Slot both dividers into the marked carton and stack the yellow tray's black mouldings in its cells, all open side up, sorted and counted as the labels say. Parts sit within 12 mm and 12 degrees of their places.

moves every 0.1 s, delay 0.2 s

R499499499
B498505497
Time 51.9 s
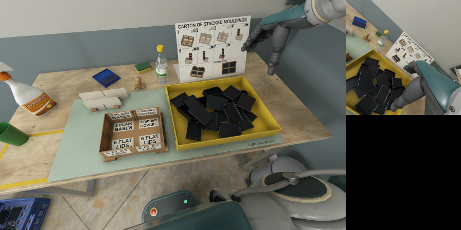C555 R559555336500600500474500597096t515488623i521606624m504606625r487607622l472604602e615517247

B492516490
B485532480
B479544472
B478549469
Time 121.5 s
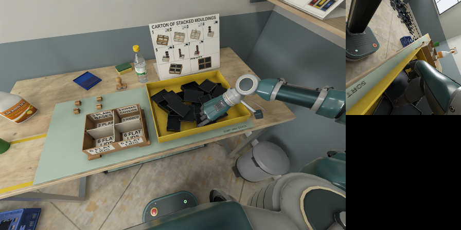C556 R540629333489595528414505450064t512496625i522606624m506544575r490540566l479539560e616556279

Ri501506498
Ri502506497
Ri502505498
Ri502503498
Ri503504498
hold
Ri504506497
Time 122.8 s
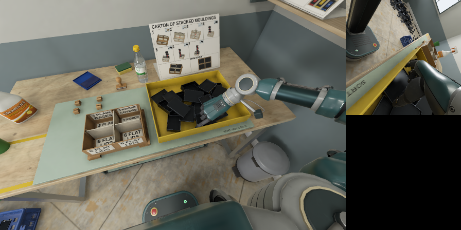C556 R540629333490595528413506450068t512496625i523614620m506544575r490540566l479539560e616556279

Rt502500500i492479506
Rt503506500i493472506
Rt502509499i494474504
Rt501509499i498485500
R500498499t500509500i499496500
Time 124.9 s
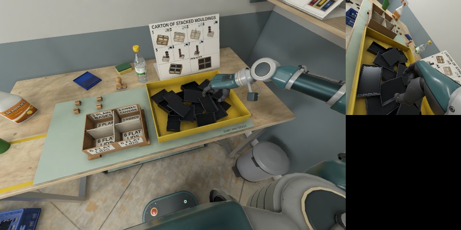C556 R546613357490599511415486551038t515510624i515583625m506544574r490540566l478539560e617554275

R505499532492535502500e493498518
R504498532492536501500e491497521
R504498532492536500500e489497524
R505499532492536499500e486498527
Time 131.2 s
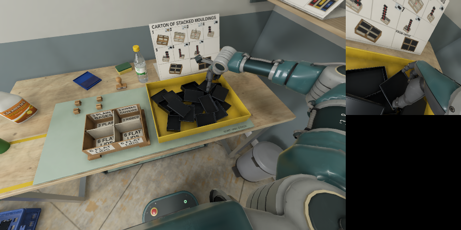C556 R549627389490599492521510597058t513496625i523592626m506544574r490540566l478539560e598556305

hold
hold
hold
hold
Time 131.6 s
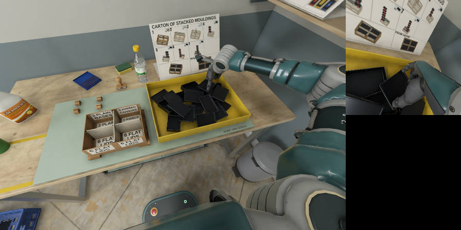C556 R549625389490599492521510597058t513496625i523593626m506544574r490540566l478539560e598556305

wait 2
R499478499501494500500
R498458498502487500500
R491451492503477501500
R481462484503469501500
R468477475504466501500
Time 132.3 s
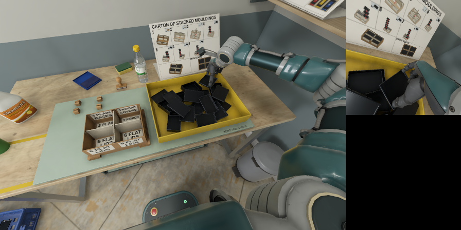C556 R548613388491599493505508600058t513496625i523593626m506544574r490540566l478539560e601553302

R458490468504466501500
R453499463503467501500
R452500463502467501500
R451500463502467501500
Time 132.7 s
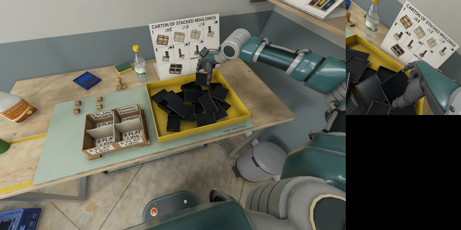C556 R533607377493600495459502591058t513496625i523593626m506544574r490540566l478539560e603553299

R451501463503467501500
R452501463503468501500e490497512
R452500463502468500500e487496515
R452499463502468500500e483498518
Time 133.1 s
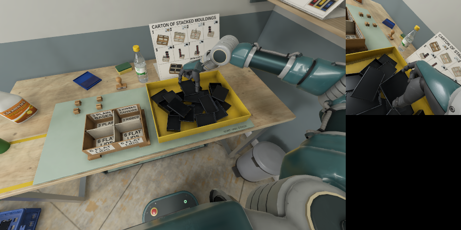C556 R512608361495600496420498559058t513496625i523593626m506544574r490540566l478539560e601554302

R452500462502467500500e480504519
R452500463502467500500e475503522
R452500462501467500500
R452500463501468500500
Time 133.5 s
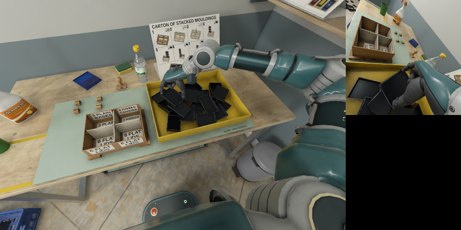C556 R495607349496600497403497523058t513496625i523593626m506544574r490540566l478539560e592553310

R452500463502468500500
R453500463502468499500
R453500462501467499500e452505523
R452499463501467499500e445503522
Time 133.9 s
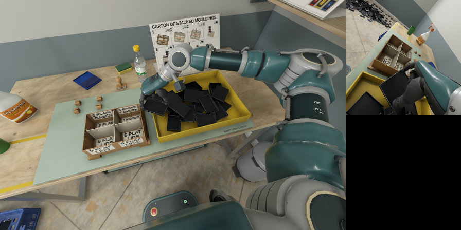C556 R476608334498600499402498478058t513496625i523593626m506544574r490540566l478539560e577556320

R453501464501468499500e444505518
R459507467501470499500e446510513
R466511473501474500500e452510508
R480511483500484500500
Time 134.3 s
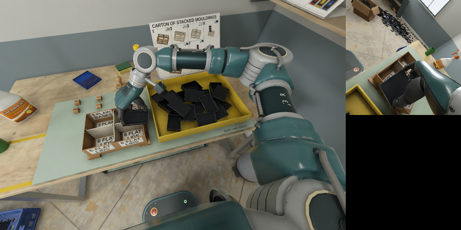C556 R457609319500600500425500434058t513496625i523593626m506544574r490540566l478539560e555558328

R492504493500494500500
hold
R501500499500500500500
hold
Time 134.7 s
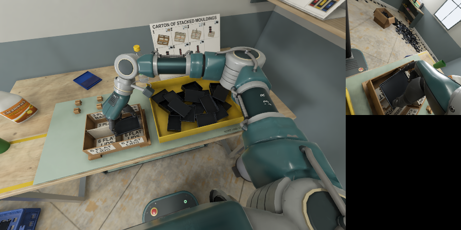C556 R454611317500600500432500427058t513496625i523593626m506544574r490540566l478539560e547560329

hold
Re498492501
Re499482501
R499499499501500500500
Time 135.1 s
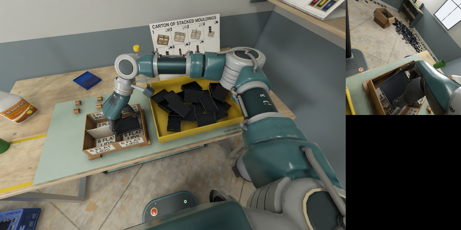C556 R454611317500600500432500427058t513496625i523593626m506544574r490540566l478539560e547558329

hold
hold
R500500499
hold
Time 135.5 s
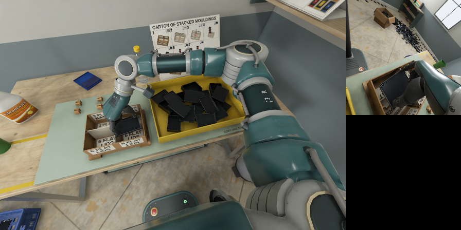C556 R454612317500600500432500427058t513496625i523593626m506544574r490540566l478539560e547556329

R500500499
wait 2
R500505495500505500500
R501511491500509500500
R501519491501508500500
R500525496
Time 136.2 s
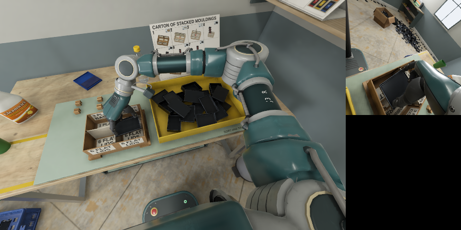C556 R454613316500600500429500430058t513496625i523593626m506544574r490540566l478539560e549556329

R499530498
R499532499e497516499
R500531498e496514499
R500529499
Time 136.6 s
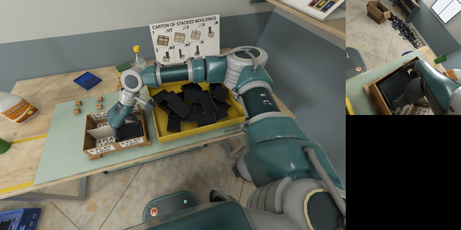C556 R454624315500600501425501434058t513496625i523593626m506544574r490540566l478539560e548562329

R500522499500500500500
R499514499
hold
R500503499t500501500i498508498
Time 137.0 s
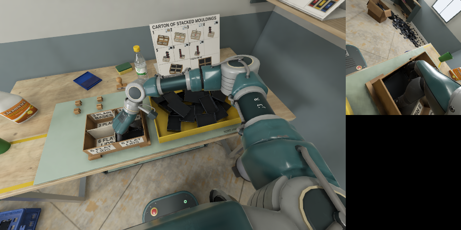C556 R454634315500600501425500434058t513496625i523593626m506544574r490540566l479539560e548566328

hold
Rt500501500i497508498
Ri498508498
Rt501502499i494492500
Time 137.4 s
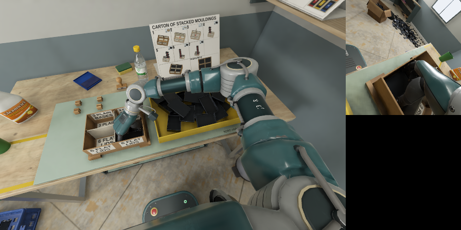C556 R454635315500600500425500434056t513499625i521595626m506544574r490540566l479539560e548567328

R499500499t502507499i495486500
R499499499t502509499
Rt501510500i499495500
R500494499t500505500i500498500
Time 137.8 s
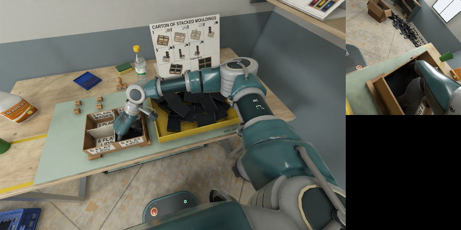C556 R454635315500600501425500434044t515505624i515584625m506544574r490540566l479539560e547567328

R499488499t500504500i500495500
R499475499500501500500t501509500i501488499m500500497r500500497l500500498
R499461499500503500500t501515499i501484498l501500497e506477502
R503450501500507501500t500499500i500504500m500500501r500500501l501500500e514470501
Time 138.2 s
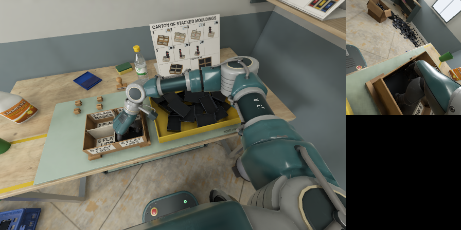C556 R454630315500600501425500434034t515512624i515578625m506544574r490540566l478539560e548564328

R510447505500512501500i499510501r500500502l500500501e522467499
R512458505500512501500m500500502l500500502
R507478503500507500500
hold
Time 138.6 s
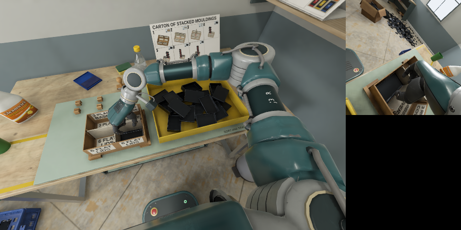C556 R457610316499600501417499444035t515513624i515581625m506544574r490540566l479539559e556552328

R498501499
R499500499500500500500
R503499500500501500500t500498500i500502500
R520498510500506501500t500492500i500508500
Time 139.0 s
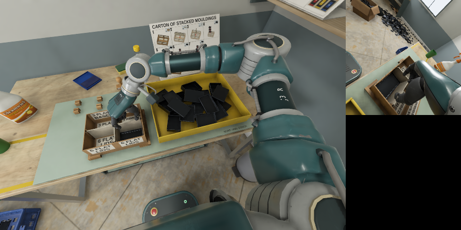C556 R458609316499600501416500446036t515511624i515582625m506544574r490540566l479539560e556551328

R539497521501512501500t500487500i500513500
R552497529500515501500t500485500i500514500e556499481
R553498529500514501500e553499478
R552500529500514501500i500504500e550502475
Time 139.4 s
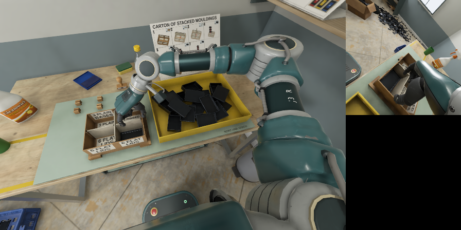C556 R468608322498600501410499455051t515502624i515592626m506544574r490540566l479539560e571551323

R551501528500514501500e547503472
R552500528500514501500e543503471
R552499528500514501500e538502471
R552499529500514501500e534502471
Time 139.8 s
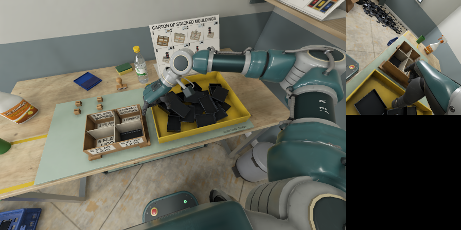C556 R492609335495600502403496476062t515494624i515599626m506544574r490540566l479539560e590552312

R552500528499514501500e529503472
R552500529499514501500e525503474
R552499528499514501500e522502475
R552499528500514501500e519501477
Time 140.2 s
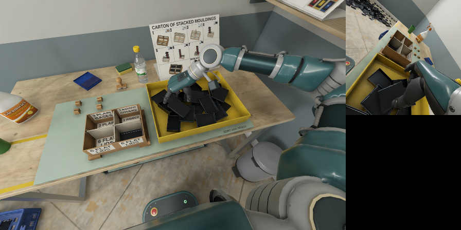C556 R513609347493600502400494496062t515494624i515599626m506544574r490540566l479539560e602553301

R552499528500514501500e515501480
R551500528500514501500e512502483
R551499528499514501500e509501487
R552500528499514501500e507501490
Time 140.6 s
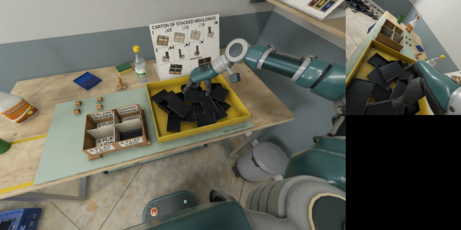C556 R534608359492600503402491516062t515494624i515599626m506544574r490540566l479539560e608554293

R552499528499514501500e505500493
R551500527499514501500
R548502526499514501500
R538513520500513501500
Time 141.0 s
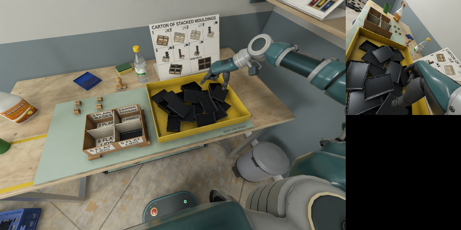C556 R552608369490599502406490532062t515494624i515599626m506544574r490540566l479539560e610554289

R525522513500510500500
R512518506500506500500
R503507502
R499500499
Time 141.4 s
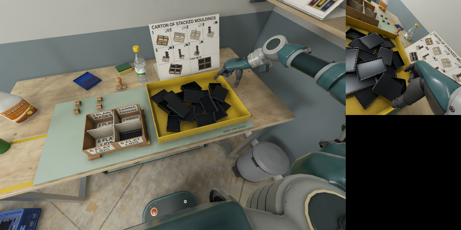C556 R567615377489599503413489548062t515494624i515599626m506544574r490540566l479539560e610556289

hold
hold
R493503484500499502500
R486508471499498504500
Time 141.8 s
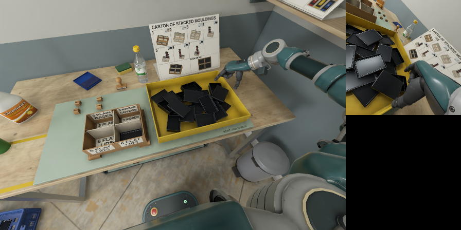C556 R567615378489599503413489548062t515494624i515599626m506544574r490540566l479539560e610556289

R484514468499498505500
R486517476499499504500
R490522487
R493523494
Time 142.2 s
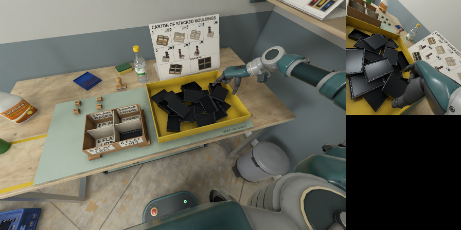C555 R562619368484599502413485546062t515494624i515599626m506544574r490540566l479539560e614556284

R495519498
R497512499
R499506499
hold
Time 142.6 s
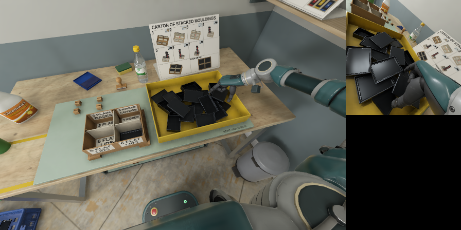C556 R559627366483599501413484546062t515494624i515599626m506544574r490540566l479539560e613558285

hold
hold
Rt500502500
Rt500507500i500494500
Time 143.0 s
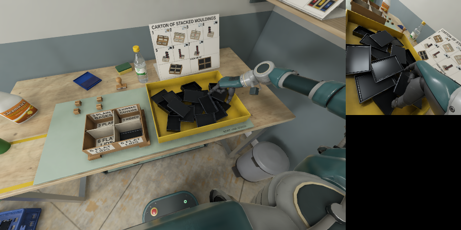C556 R559629366483599501413484547061t515495624i515599626m506544574r490540566l479539560e613558285

Rt500513500i500489500
Rt500512500i500490499
Rt500512500i500491499
Rt500501500i500490500
Rt500504500i500496501r500500499l500500499
Rt500510500i501492501m500500497r500500497l500500498
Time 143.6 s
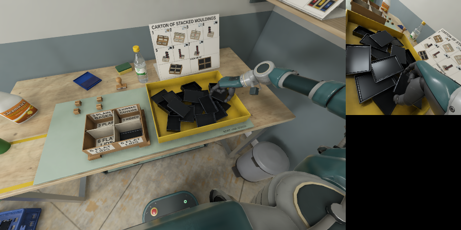C556 R559629366483599501413484547044t515507624i515588625m506544574r490540566l479539560e613558285

Rt501516500i501490500l501500497
Ri501488500m500500497r500500497
Rm500500497r500500497l501501497
Rt501513499m500500497r500500497
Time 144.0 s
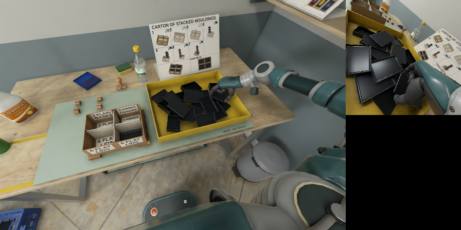C556 R559629366483599501413484547043t515508625i515588626m506544571r490540563l479539557e613558285

Rm500500497r500500497l500500498
Rm500500497r500500497l500500498
R499496498
R501488498i501487500m500500497r500501497l500501498
R500477499500500501500
R493465500500502501500m500500497l500501498
